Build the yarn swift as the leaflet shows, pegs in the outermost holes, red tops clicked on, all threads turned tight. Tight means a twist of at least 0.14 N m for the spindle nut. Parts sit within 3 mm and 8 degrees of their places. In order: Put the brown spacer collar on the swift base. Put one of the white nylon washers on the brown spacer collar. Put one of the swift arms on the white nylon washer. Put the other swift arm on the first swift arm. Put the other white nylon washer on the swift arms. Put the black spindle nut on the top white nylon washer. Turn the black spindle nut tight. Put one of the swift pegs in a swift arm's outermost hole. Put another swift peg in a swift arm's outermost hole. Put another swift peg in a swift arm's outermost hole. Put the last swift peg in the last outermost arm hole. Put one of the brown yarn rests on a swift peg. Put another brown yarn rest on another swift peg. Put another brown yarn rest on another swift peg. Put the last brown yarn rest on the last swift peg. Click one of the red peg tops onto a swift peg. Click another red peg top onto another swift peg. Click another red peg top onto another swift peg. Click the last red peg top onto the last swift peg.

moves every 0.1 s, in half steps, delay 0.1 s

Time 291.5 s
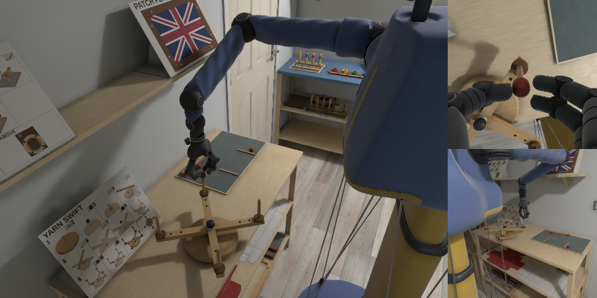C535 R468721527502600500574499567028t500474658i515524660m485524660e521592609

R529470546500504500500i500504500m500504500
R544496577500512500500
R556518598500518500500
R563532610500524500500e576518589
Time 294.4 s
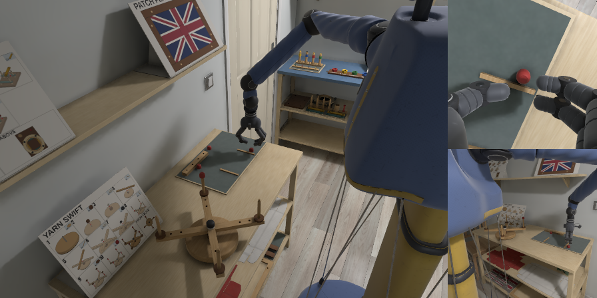C535 R527762633500600500597500478033t500472658i515527660m485527660e605608666

R501538497
R502526499
R503516497
R501508497
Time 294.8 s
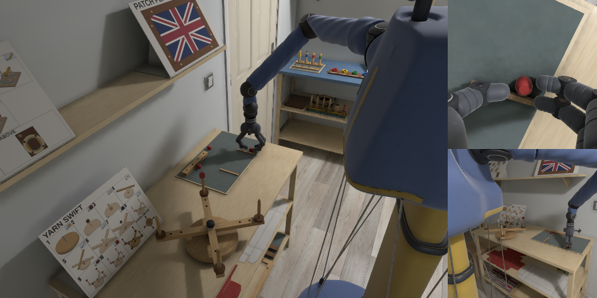C535 R527769633501600500597499478033t500472658i515527660m485527660e603612665

Rt500506501i500496500m500496500
R501500497t500507501i500490500m500495500
R501498497t500506500i500490500m500495500
Rt500503500i500495500m500495500
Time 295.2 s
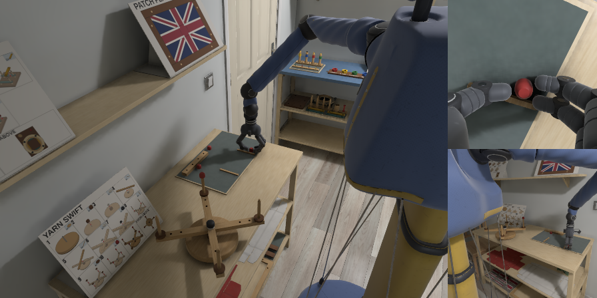C535 R527770633500600500597500478021t500478659i515520660m485523660e602612665

Rt500502500i500497500m500495500
Rm500495500
Rt500503500
Rt500501498i500498499m500498499
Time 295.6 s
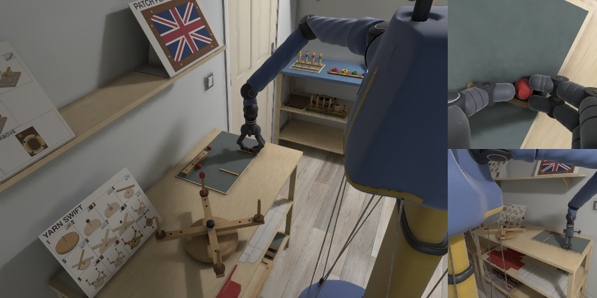C535 R526770633500600500597500478016t500479659i515518660m485518660e602612665

Rt500505496i500494497m500496497
Rt500508495i500491496m500493496
Rt500506497i500493497m500495498
Rt500506498i500493497m500495498
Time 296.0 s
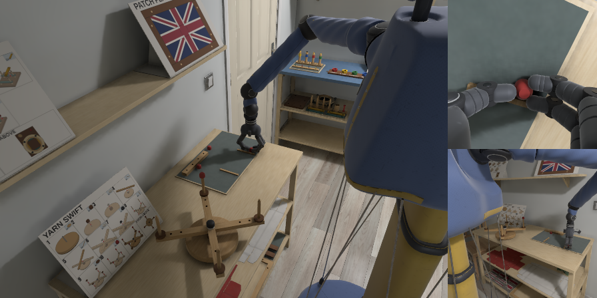C535 R526770633500600500597500478013t500481657i515516660m485516659e602612665

Rt500505498
Rt500504499i500494498m500496499
Ri500495498m500497499
R501496497t500503499i500496498m500498499
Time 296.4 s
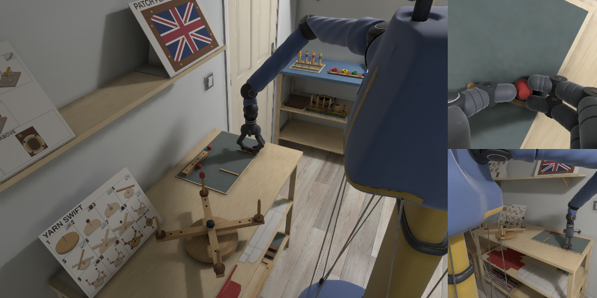C535 R526770633500600500597500478013t500481658i515516660m485516660e602612665

R501490497t500502499
R501480497i500497498m500499499
R502468490t500501500
R502458480
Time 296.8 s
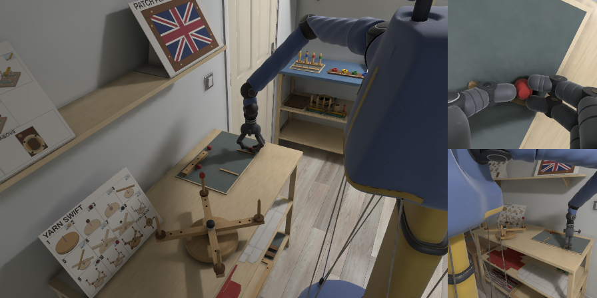C535 R527767632500600500597500478014t500480658i515516660m485516660e604611665

R502452454e498482501
R502448429e488482499
R500446404e476488495
R500444389e466492491
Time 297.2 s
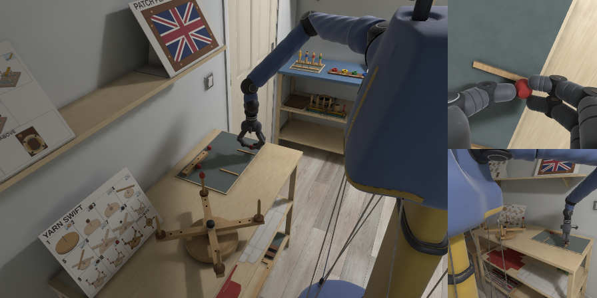C535 R526757619499600500597501478014t500480658i515516660m485516660e602607665

R501446382e455494487
R499448378e447494484
R501450377500502500500e438496479
R501452377e432498475
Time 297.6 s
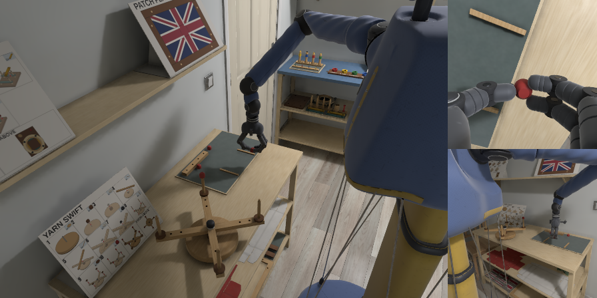C535 R526747598499600500597501478014t500480658i515516660m485516660e591606662

R500452376e423498468
R500454376e416498463
R498456376e411498456
R500458376e406496449
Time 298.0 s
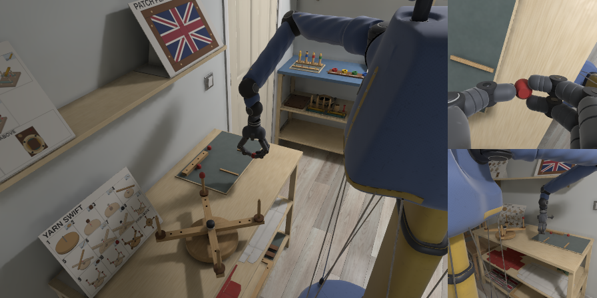C535 R526737569499600500597501477014t500480658i515516660m485516660e573605654

R500458376
R502458375501502497500
R502458375
R499460374e399494420
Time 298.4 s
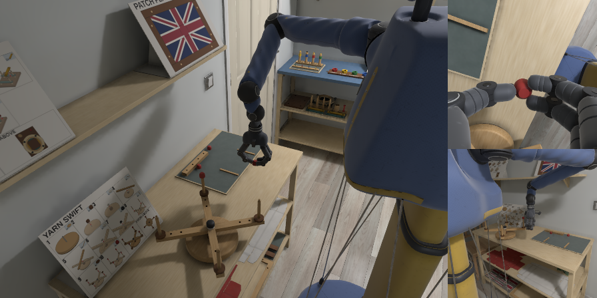C535 R526730547499600500597501476014t500480658i515516660m485516659e550604640

R501460373e402490412
R499460374500500500500e406490404
R501462373e410492400
R501464373e414490393
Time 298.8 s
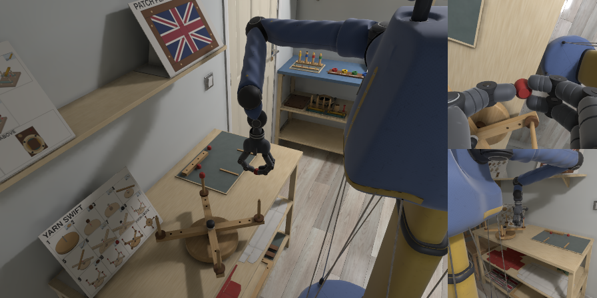C535 R525722521499600500597501476014t500480658i515516660m485516659e528602618

R502468375e423492389
R500470376e428486385
R501474388e438460388
R500484410e448430396
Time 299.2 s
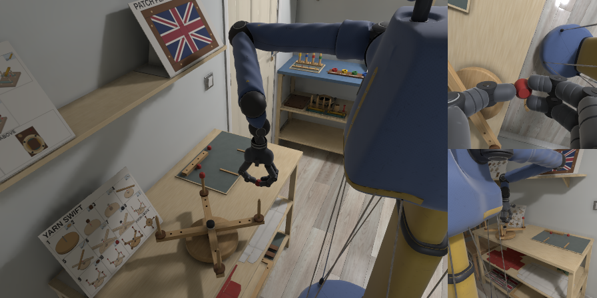C535 R525715495500600500597500476014t500480658i515516660m485516659e512597593

R501492436e466432421
R502500460e483464455
R503502481
R500500496498502501500
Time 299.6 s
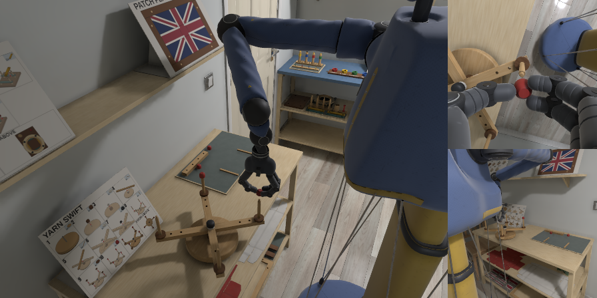C535 R525715483500600501597500476014t500480658i515516660m485516659e506588580

hold
hold
hold
hold
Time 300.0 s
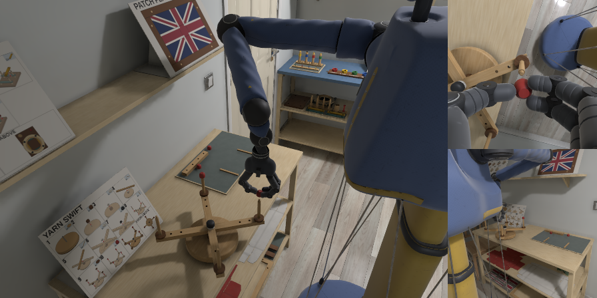C535 R525715483500600500597500475014t500480658i515516660m485516659e506588580

R502498495
hold
hold
hold
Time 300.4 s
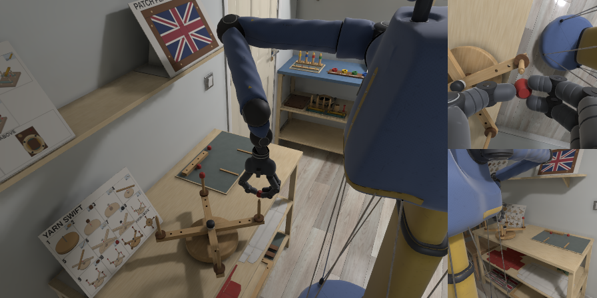C535 R525715483500600500597500475014t500480658i515516660m485516659e506588580

R500512509501500488500
R499524518502500480500
R499528518500500485500
R501522508499500494500
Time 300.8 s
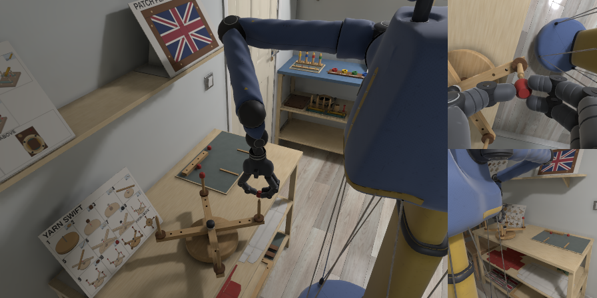C535 R525719486509600500596491475014t500480658i515516660m485516659e507592584

R503514501
R502508495
hold
hold
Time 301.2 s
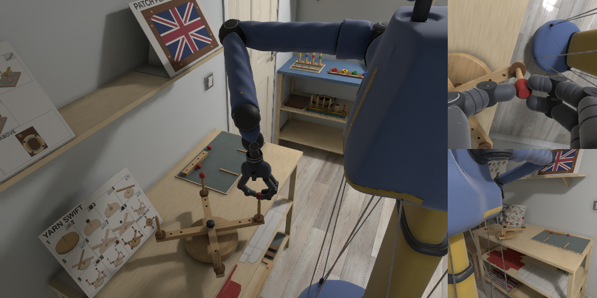C535 R525721486510600500596491475014t500480658i515516660m485516659e507594584

hold
hold
hold
R502498499
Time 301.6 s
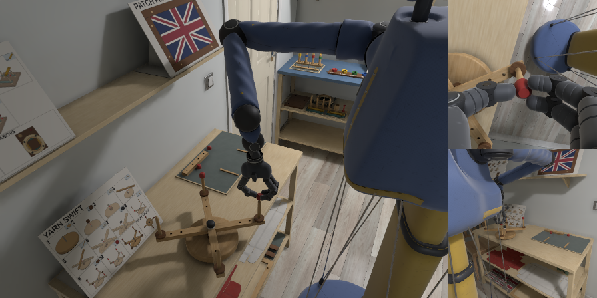C535 R525721486510600500596491475014t500480658i515516660m485516659e508594584

hold
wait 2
R501502497
R500506496
R501508493
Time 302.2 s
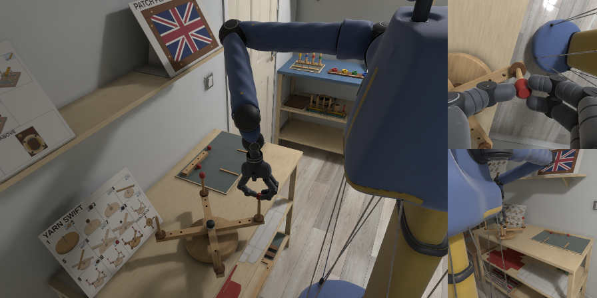C535 R525722487510600500596491475014t500480658i515516660m485516659e508595584

R501508493
R502508495
R503508497
R502506499
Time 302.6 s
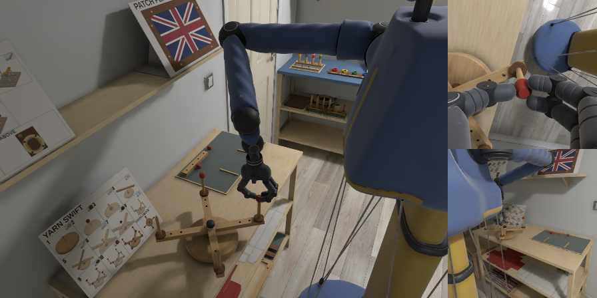C535 R525724486510600500596491475014t500480658i515516660m485516659e507597583

R502504499
hold
hold
hold
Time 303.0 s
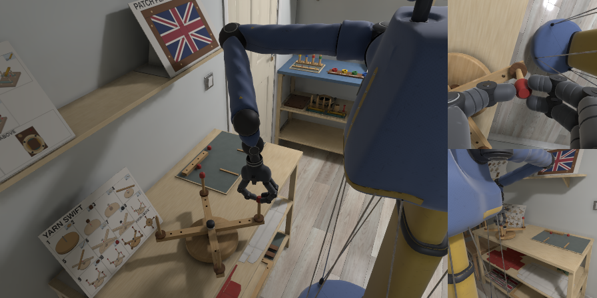C535 R525725486510600500596491475014t500480658i515516660m485516659e507597584

R504504498499500503500t500506498i500493497m500496499
R509512500501500506500t500511495i500489494m500492497
R513520501500500509500t500515492i500485492m500488495
R515522500498500510500m500488494
R513522501500500509500t500516492m500487494
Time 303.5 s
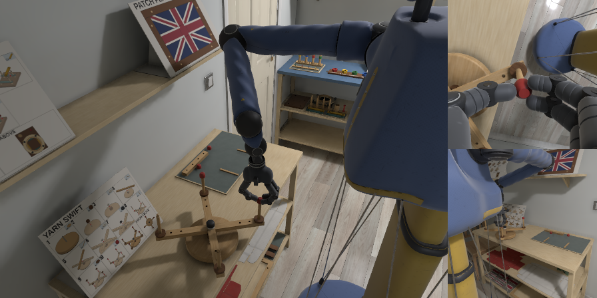C535 R526728486505600500597495475013t500481659i515516660m485516660e508600584

R511520500499500507500
R505520498e503510501
R501522497e502510504
R499522498e503514501
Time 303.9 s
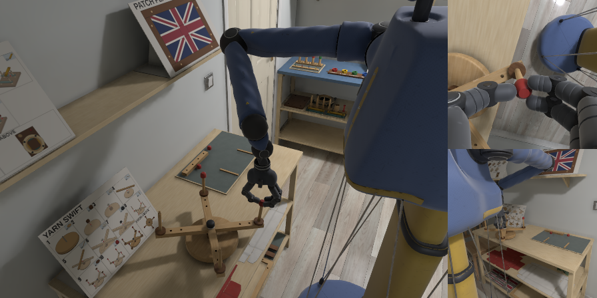C535 R528731487501600499597499475013t500481658i515516660m485516660e508602584

R501522497e504522505
R500520500
R500520500
hold
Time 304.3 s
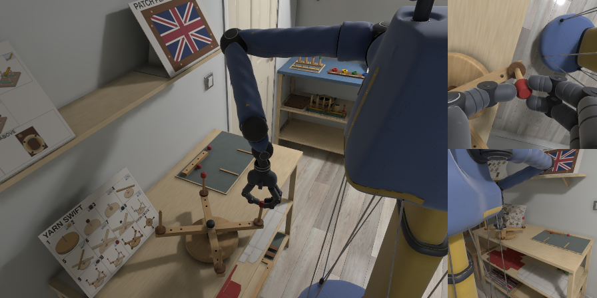C535 R528732487501600499597499475013t500481658i515516660m485516660e508603584

hold
hold
R501502497
R499488498502500499500
R494478496502500495500
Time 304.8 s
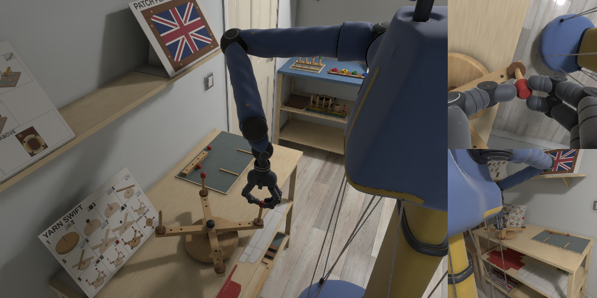C535 R528731487501600499597499475013t500481658i515516660m485516660e508602584

R489474494502500490500t500516491i500485493m500487493
R489474494501500488500
R493478494502500490500t500512493i500489495m500490495
R497486497t500504498i500496498m500496498
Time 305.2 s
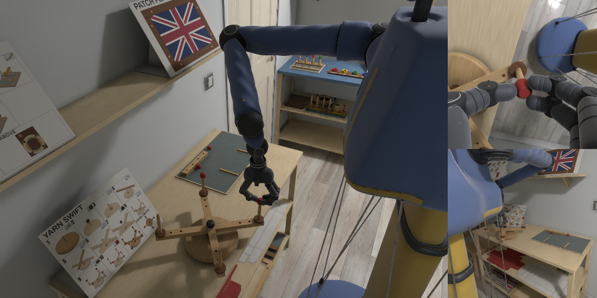C535 R525726486508600500597492475013t500481659i515516661m485516660e507598584

Rt500499500i500501500m500501500
R501498497t500498500i500502500m500502500
Rt500496500i500504500m500504500
Rt500495500i500505500m500505500
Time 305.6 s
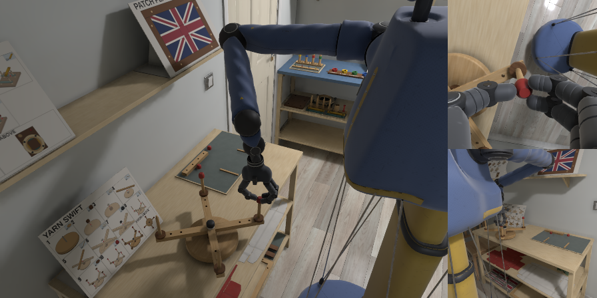C535 R525726486509600500596492475015t500480659i515518661m485517660e507597584

Ri500505500m500505500
Rt500498500
Ri500502499
hold
